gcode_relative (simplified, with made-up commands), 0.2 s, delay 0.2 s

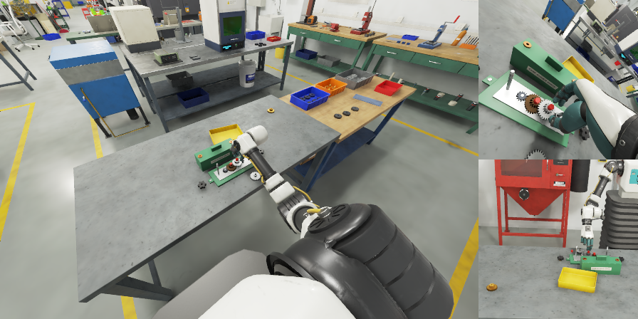R 535 -387 94, -1 0 -100, 100 0 -1, 28, tips 15 26 124, 23 68 126, 6 68 125, -10 40 66, -21 40 59. Base. Head -36 47. Camera 57 -51 708, 55 -39 -74, -58 -81 0

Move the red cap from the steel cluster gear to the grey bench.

G91 G1 X0.4 Y-0.6 Z-6.7
